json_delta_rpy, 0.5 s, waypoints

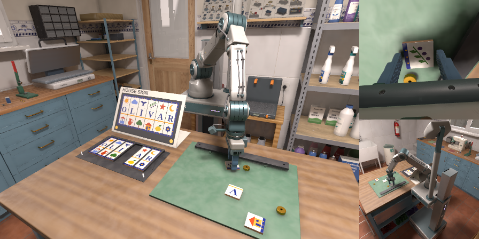R 498 305 31, 0 0 -100, -91 -41 -1, 57. Base. Camera 1156 413 531, -80 -42 -43, -45 89 -3

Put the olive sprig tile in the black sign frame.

{"arm": {"position": {"x": -0.2, "y": 0.1, "z": -9.2}}}
